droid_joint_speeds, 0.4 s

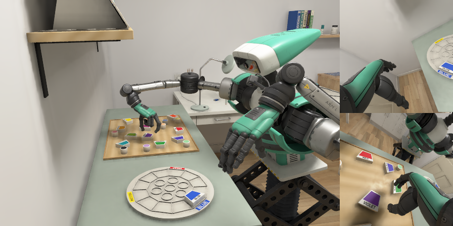R joints 108 41 -100 58 124 -115 -133, 526 -294 80, 0 1 -100, -91 42 1, 56, tips 15 12 125, 23 82 125, 6 82 125, -10 40 66, -21 39 59. L joints 123 106 -65 135 92 -100 43, 336 386 255, 0 0 -100, -96 -29 0, 96, tips 15 12 123, 21 -106 124, 4 -106 125, -13 -107 122, -28 -104 102. Torso joints 185. Base. Camera 585 939 570, -12 -94 -32, -99 14 -2

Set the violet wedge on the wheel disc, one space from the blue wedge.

[0.10, -0.08, -0.43, -0.32, 0.09, 0.02, -0.47, 0.42, 0.000, 0.000, 0.000, 0.000, 0.000, 0.000, 0.000, 0.000, 0.000, 0.000, 0.000, 0.000, 0.000, 0.000, 0.000, 0.00, 0.00, 0.01, 0.00, 0.00, -0.01, 0.00, 0.00, 0.000, 0.000, 0.000, 0.000, 0.000, 0.000, 0.000, 0.000, 0.000, 0.000, 0.000, 0.000, 0.000, 0.000, 0.000, -0.001, 0.000, 0.000, 0.000]
